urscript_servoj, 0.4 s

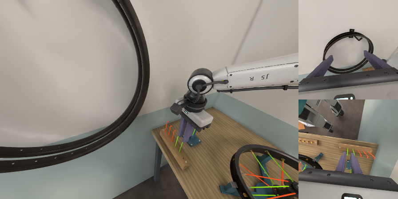R joints 123 29 -122 106 -65 70 -53, 428 -129 1015, 0 0 -100, 89 46 0, 18. L joints 51 143 52 85 -46 113 -126, 74 289 1564, 93 14 -34, 23 -94 26, 128. Torso joints 404. Base. Head 3 34. Camera 158 4 1391, 82 4 -57, 5 -100 0
servoj([2.1469, 0.5066, -2.1346, 1.8578, -1.1395, 1.2170, -0.9202]) # right
rq_move(219) # right
servoj([0.8983, 2.5019, 0.8995, 1.4842, -0.7998, 1.9690, -2.2051]) # left
rq_move(0) # left
set_torso([0.404])
set_base([0.000, 0.000, 0.0000])
set_head([0.0494, 0.6009])

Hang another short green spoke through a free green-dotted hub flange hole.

servoj([2.1398, 0.5092, -2.1381, 1.8607, -1.1474, 1.2102, -0.9203]) # right
set_base([0.000, 0.000, -0.0001])
